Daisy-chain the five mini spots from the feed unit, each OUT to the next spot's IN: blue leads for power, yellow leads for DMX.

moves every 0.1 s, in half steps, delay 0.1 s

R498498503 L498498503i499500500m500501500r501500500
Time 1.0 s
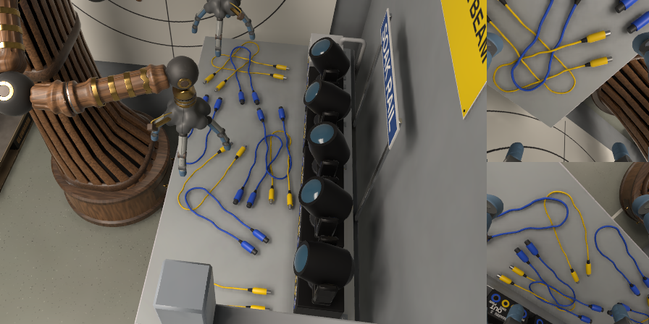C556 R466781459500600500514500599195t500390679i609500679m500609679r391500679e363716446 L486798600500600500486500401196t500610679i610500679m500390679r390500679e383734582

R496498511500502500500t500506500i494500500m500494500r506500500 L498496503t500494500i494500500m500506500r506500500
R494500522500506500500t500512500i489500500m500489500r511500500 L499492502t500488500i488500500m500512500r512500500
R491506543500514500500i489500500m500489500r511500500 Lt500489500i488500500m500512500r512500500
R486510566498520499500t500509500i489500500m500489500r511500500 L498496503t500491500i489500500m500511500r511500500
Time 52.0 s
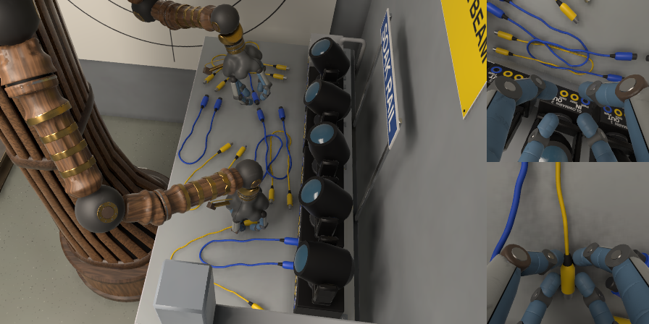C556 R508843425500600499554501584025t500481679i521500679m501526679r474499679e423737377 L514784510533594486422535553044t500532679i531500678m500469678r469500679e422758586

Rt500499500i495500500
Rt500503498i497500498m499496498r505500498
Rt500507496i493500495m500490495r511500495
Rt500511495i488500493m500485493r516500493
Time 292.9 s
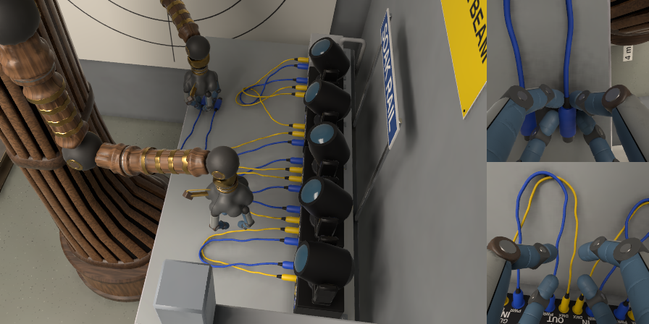C556 R498808410509600500566494575043t500469679i532500679m501531679r469500679e395764437 L467842550500600500414500450022t500515678i517498678m502474677r476502677e414735633

L514446499502510501500
L534436497502520501500
L552436494503530499500
L570442493504540500500
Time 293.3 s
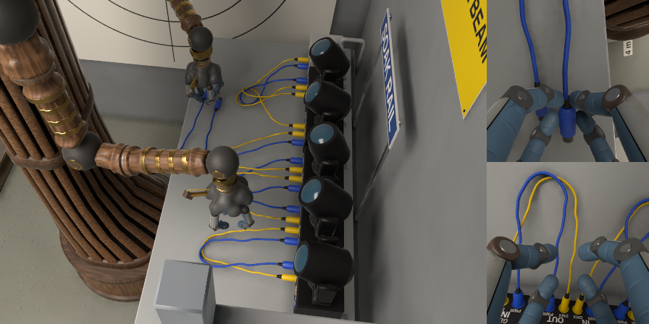C556 R498808410509600500566494575043t500469679i532500679m501531679r469500679e395764437 L471831550500600500410500457022t500515678i517498678m502474677r476502677e419732635

L580452492505546503500
L588466492507550504500
L594480491510554503500
L597488490510556503500e618456463
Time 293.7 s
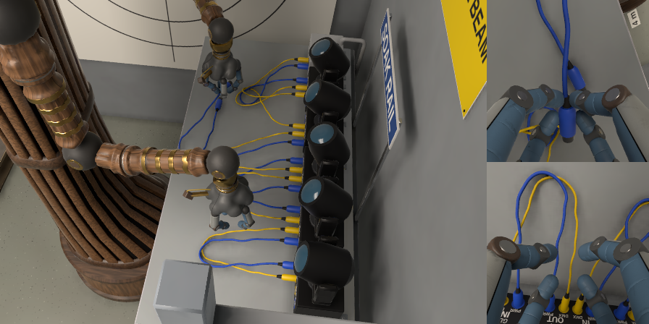C556 R498808410509600500566494575043t500469679i532500679m501531679r469500679e395764437 L488821549499600504400499490022t500515678i517498678m502474677r476502677e439725634

L597492490512556503500e614452456
L597496490515556502500e609454446
L597498490517556503500e601456437
L595504489518554501500e591460429
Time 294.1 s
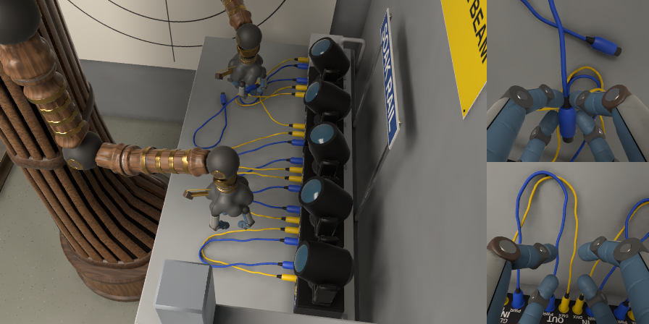C556 R498808410509600500566494575043t500469679i532500679m501531679r469500679e395764437 L511819548499599514406494533021t500515678i517498678m502474677r476502677e465715624

L592512490519554500500e580466424
L585524490520550498500e567478423
L577532492518542497500e552488424
L561532495512530496500
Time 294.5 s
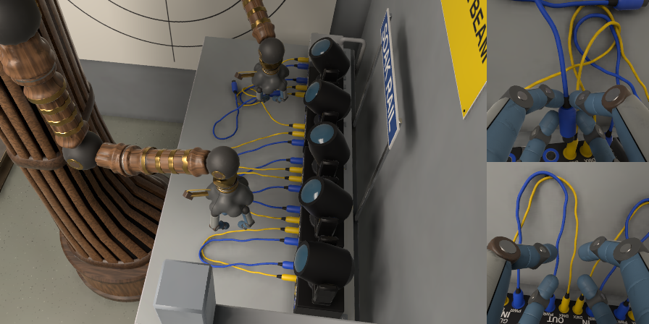C556 R498808410509600500566494575043t500469679i532500679m501531679r469500679e394764437 L532823546506596528427485566021t500515677i517498678m502474677r476502677e483708608

L543528498508518495500
L523520500
L510512499
L504504500
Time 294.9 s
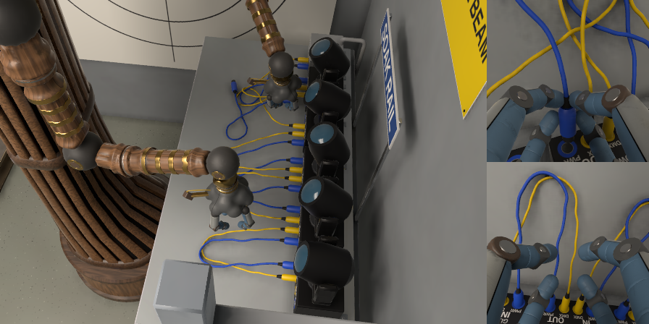C556 R498808410509600500566494575043t500469679i532500679m501531679r469500679e394764437 L543829545512594533438481576021t500515677i517498678m502474677r476502677e488708597

hold
hold
hold
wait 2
L496498502
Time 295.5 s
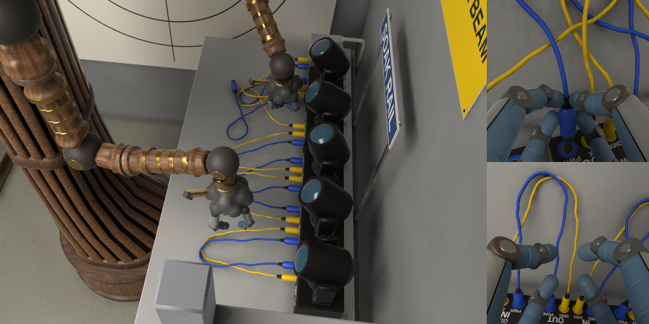C556 R498808410509600500566494575043t500469679i532500679m501531679r469500679e394764437 L544830545513594533437482576021t500515677i517498678m502474677r476502677e488708597

hold
hold
hold
L508500498
L516502496
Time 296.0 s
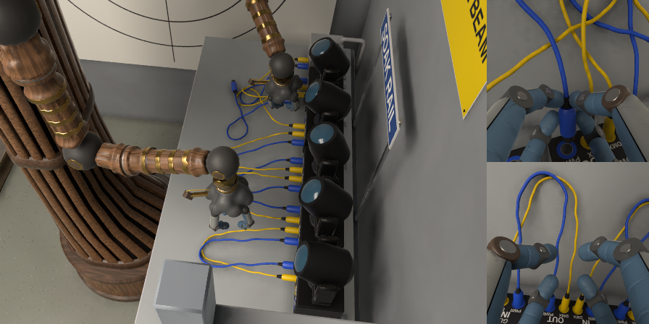C556 R498808410509600500566494575043t500469679i532500679m501531679r469500679e394764437 L544830545513594533437482576021t500515677i517498678m502474677r476502677e488708597

L519502495498500499500
L516500496
L513498498
L511498497501500498500
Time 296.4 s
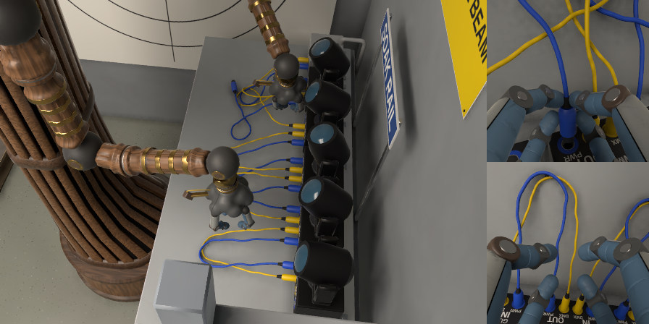C556 R498808410509600500566494575043t500469679i532500679m501531679r469500679e394764437 L548831545513594532437483576021t500515677i517498678m502474677r476502677e488709595

L510498499
L508498498
L505498499
L507498500
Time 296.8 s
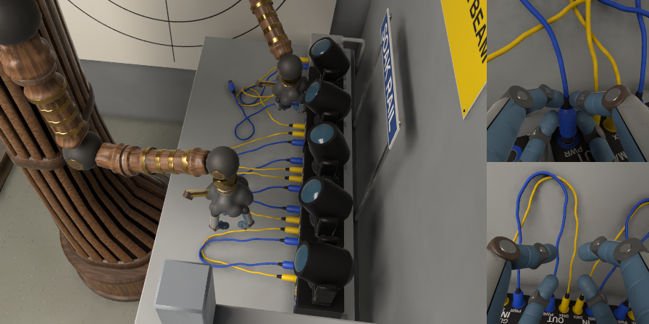C556 R498808410509600500566494575043t500469679i532500679m501531679r469500679e394764437 L551831544513594532437483576021t500515677i517498678m502475677r476502677e489709593

hold
hold
hold
L502498501499502490500t500485491i476502485m496521488r523497487e501494505
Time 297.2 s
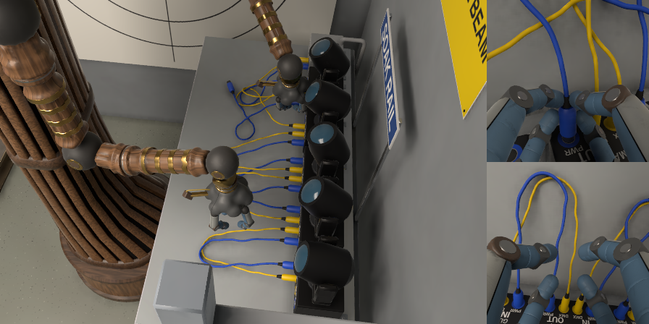C556 R498808410509600500566494575043t500469679i532500679m501531679r469500679e394764437 L551831544514594532437483576019t500515678i517498678m504477676r477503677e489709593

L502498501498506480500t500474482i462502471m496535476r537497474
L500496500498508476500t500471478i458502465m496540470r542497468
L500494500498508473500t500471478i458502465
L502492501496508475500r536494472
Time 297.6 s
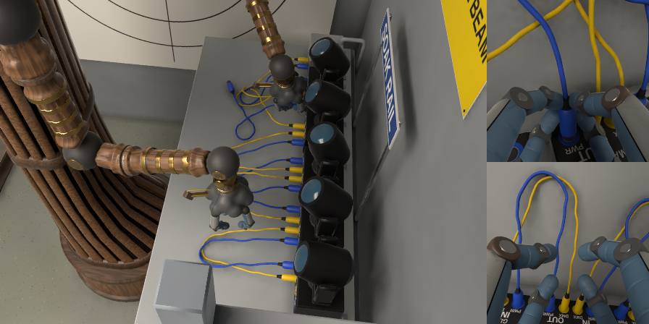C556 R498808410509600500566494575043t500469679i532500679m501531679r469500679e394764437 L551831544526592530439491579015t500513676i515496676m505479676r483506674e487709597

L506488501497508477500t500473480r534493473
L512484500
L516482500500502493500
L521482501
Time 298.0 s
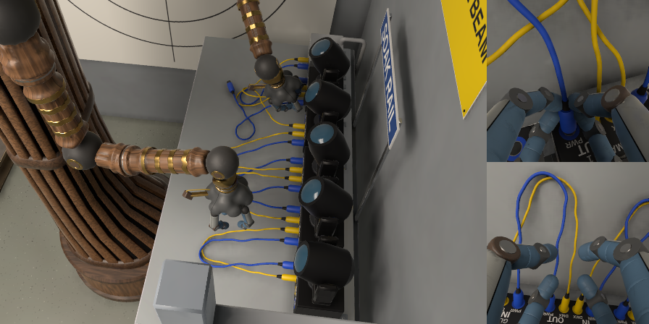C556 R498808410509600500566494575043t500469679i532500679m501531679r469500679e394764437 L551831544539588527443500582014t500512676i515495676m506479675r485508673e485710601

L522486502
L527486502
L531488502
L534488502
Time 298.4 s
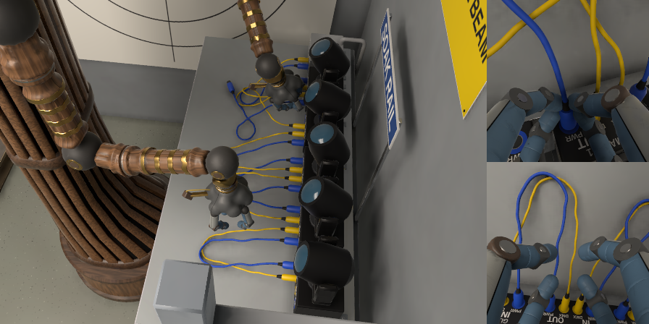C556 R498808410509600500566494575043t500469679i532500679m501531679r469500679e395764437 L552829543539588527443500582012t500512676i514495676m507481675r486509672e485709601

L536488503
L536488503
hold
hold
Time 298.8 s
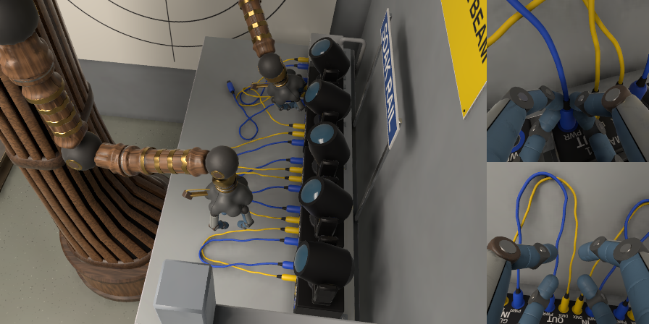C556 R498808410509600500566494575043t500469679i532500679m501531679r469500679e395764437 L554829544539588527443500582012t500514676i515497676m508483674r487509672e486709601

hold
L515492502t500475482i463503471m495530478r528495479e507494497
L505494503t500488492i480503487m496517491r514496492
L499496502500498496500t500505500i502503499m496499502r495496503
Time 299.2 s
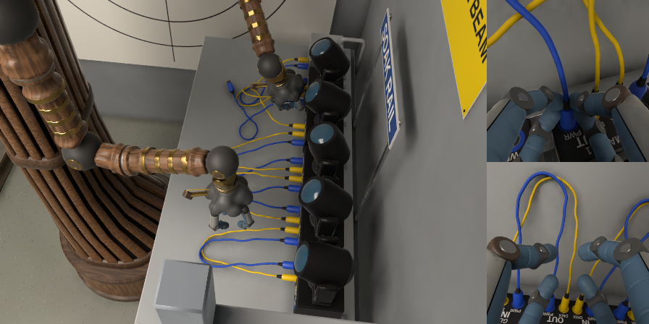C556 R498808410509600500566494575043t500469679i532500679m501531679r469500679e395764437 L554829544539588527443501582012t500514676i515497676m508483674r487510672e486708601

L495498501t500511502i510503502m496492505r488496506
Lt500512502i511503502m495491505r487495506
L495498501t500510503i511503503m494490505r488494506
L491490499t500509501i510501502m493487503r488491503
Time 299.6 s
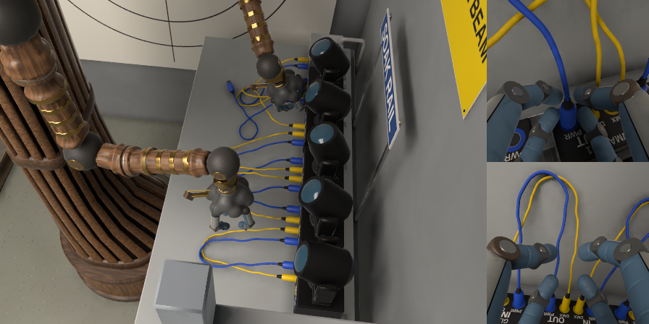C556 R498808410509600500566494575043t500469679i532500679m501531679r469500679e395764437 L553829544540587527443501582030t500525678i524500678m505476678r476506678e486709601

L487482499i508500500m494490500r492494500
L478468498495500501500i505499500m497495499r496497499
L468456499489500503500t500501500i501499500m500501499r500500499
L459448510483494506500t500499500e479474562
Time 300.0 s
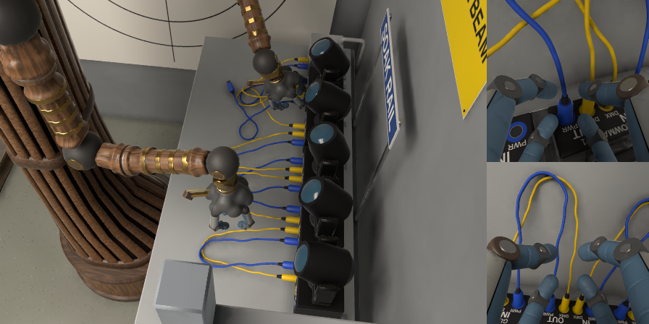C556 R498808410509600501566494575043t500469679i532500679m501531679r469500679e394764437 L550824543540588525442503582046t500532679i532500679m499466679r467500679e485707605

L451450520477486507500m501502500e469478572
L448464525478470510500
L445482526482454510500
L444494527485440510500
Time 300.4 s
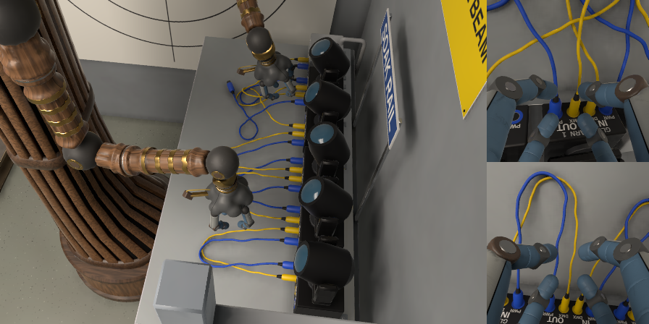C556 R498808410509600500566494575043t500469679i532500679m501531679r469500679e394764437 L539815548532593516429512570043t500531679i531500679m500469679r468500679e477704620

L441504528487430511500e449546516
L440504530486428508500e444548516
L439504531487428506500e435550519
L437504532486428503500e426552519
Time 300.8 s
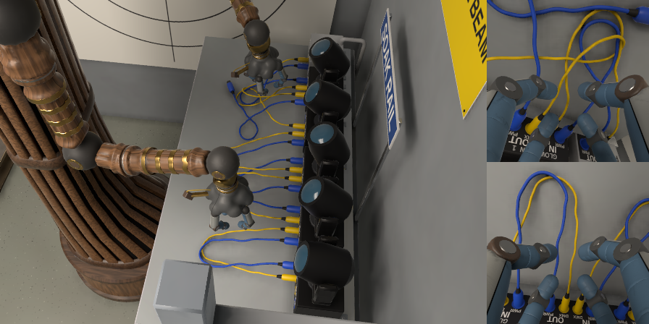C556 R498808410509600500566494575043t500469679i532500679m501531679r469500679e394764437 L526816554516597518403512523043t500531679i531500679m500469679r468500679e465713626

L439502531487428502500e420550517
L439502531488428500500e417548514
L439504531491428499500
L438502530496428500500
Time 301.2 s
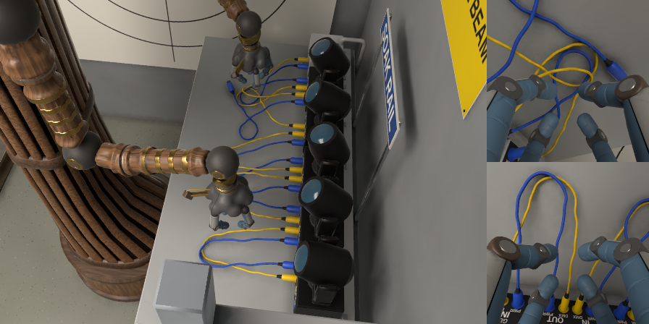C556 R498808410509600500566494575043t500469679i532500679m501531679r469500679e394764437 L512816562506599514406511467043t500531679i531500679m500469679r468500679e446724631

L439502531497430501500
L440504530500432500500e426538491
L446506528502438501500e436532490
L458506519502454501500e453524488
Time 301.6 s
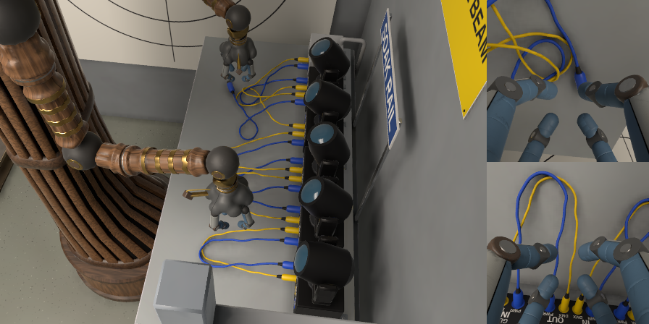C556 R498808410509600500566494575043t500469679i532500679m501531679r469500679e395764437 L499817568499599513437510423043t500531679i531500679m500469679r468500679e426734631

L474502512502470501500
L486500503502486501500
hold
hold
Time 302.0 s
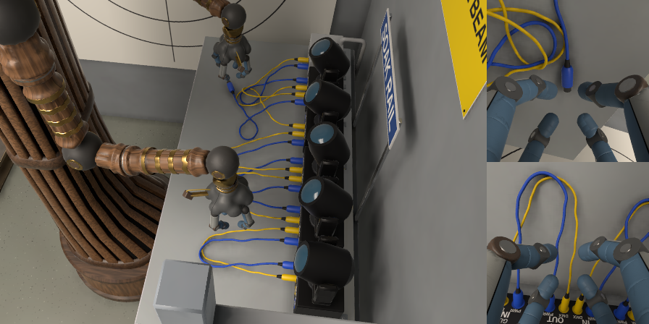C556 R498808410509600500566494575043t500469679i532500679m501531679r469500679e395764437 L494818571496599513453510412043t500531679i531500679m500469679r468500679e418738629

L498498499500500500500
L497500501
L498514499496500500500
L498534499492500498500
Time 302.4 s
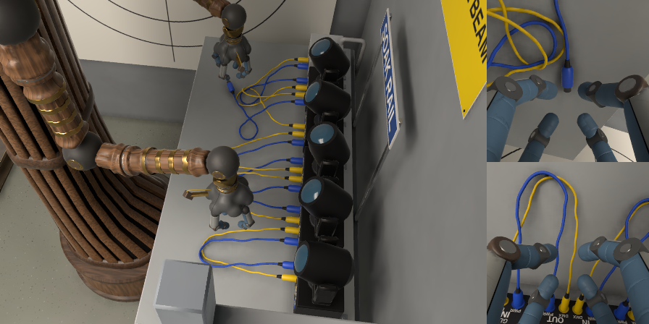C556 R498808410509600500566494575043t500469679i532500679m501531679r469500679e395764437 L494819571496599513453509412043t500531679i531500679m500469679r468500679e418738629

L498554496489500496500
L498568496484500495500
L498568496486500496500
L497558498490500497500
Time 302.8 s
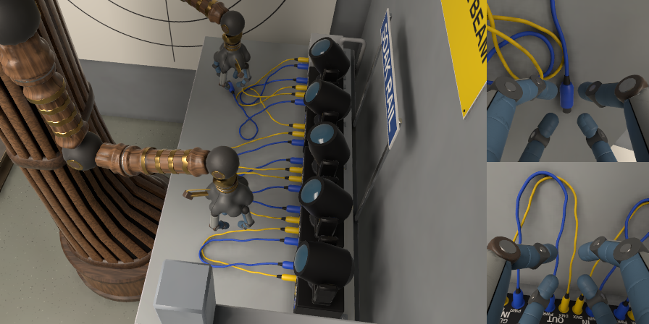C556 R498808410509600500566494575043t500469679i532500679m501531679r469500679e395764437 L494832570498600503454502411043t500531679i531500679m500469679r468500679e413740628

L498546499495500497500
L498534499t500497500i497500500m500503500r503500500
L498520499t500495500i495500500m500505500r505500500
L498510499t500495500i495500500m500505500
